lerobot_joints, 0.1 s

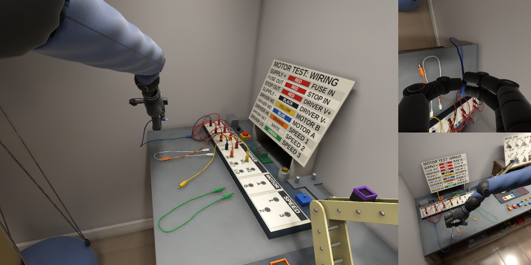R joints 68 46 -96 111 -36 -13 69, 695 -31 175, 20 58 -79, 26 75 61, 1, tips 0 -15 159, 15 6 161, -15 11 161. Torso joints 934. Base. Camera 543 -840 538, 34 81 -47, 92 -39 0
{"j1.pos": 67.6, "j2.pos": 45.9, "j3.pos": -96.1, "j4.pos": 110.7, "j5.pos": -35.8, "j6.pos": -12.8, "j7.pos": 69.4, "grip.pos": 1, "thumb_x.pos": 0.0, "thumb_y.pos": -15.2, "thumb_z.pos": 158.7, "index_x.pos": 15.2, "index_y.pos": 6.4, "index_z.pos": 160.7, "middle_x.pos": -15.2, "middle_y.pos": 10.6, "middle_z.pos": 160.9, "t1.pos": 934.4, "forward.pos": 0.0, "left.pos": 0.0, "turn_left.pos": 0.0}

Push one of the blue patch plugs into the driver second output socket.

{"j1.pos": 64.1, "j2.pos": 54.8, "j3.pos": -93.4, "j4.pos": 116.3, "j5.pos": -27.5, "j6.pos": -5.8, "j7.pos": 70.6, "grip.pos": 0, "thumb_x.pos": 0.0, "thumb_y.pos": -5.8, "thumb_z.pos": 153.5, "index_x.pos": 15.2, "index_y.pos": -1.5, "index_z.pos": 155.6, "middle_x.pos": -15.2, "middle_y.pos": 2.1, "middle_z.pos": 156.3, "t1.pos": 933.9, "forward.pos": 0.0, "left.pos": 0.0, "turn_left.pos": 0.0}
